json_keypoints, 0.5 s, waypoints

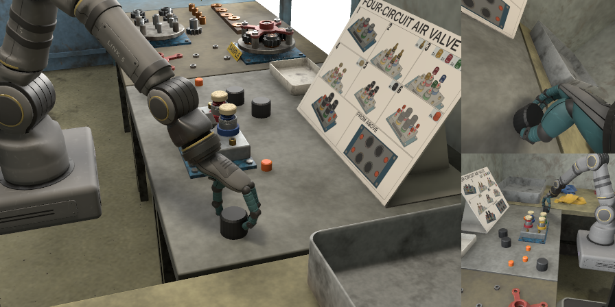R 392 -324 33, 0 0 -100, 64 -77 0, 43, tips 13 9 104, 20 63 106, 5 65 105. Base. Camera 201 -1030 562, 22 84 -49, 96 -27 -2
{"arm": {"points": [392.4, -324.3, 152.7, 372.0, -299.5, 32.8, 412.4, -347.9, 32.5], "thumb": [12.7, 8.6, 104.5], "index": [20.4, 63.0, 105.7], "middle": [5.1, 65.3, 105.4]}, "base": [0.0, 0.0, 0.000]}

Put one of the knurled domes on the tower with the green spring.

{"arm": {"points": [392.7, -324.1, 157.4, 378.2, -306.4, 37.5, 406.9, -340.8, 37.3], "thumb": [13.8, 23.1, 102.6], "index": [19.2, 56.3, 104.3], "middle": [5.1, 57.3, 103.2]}, "base": [0.1, 0.1, 0.000]}
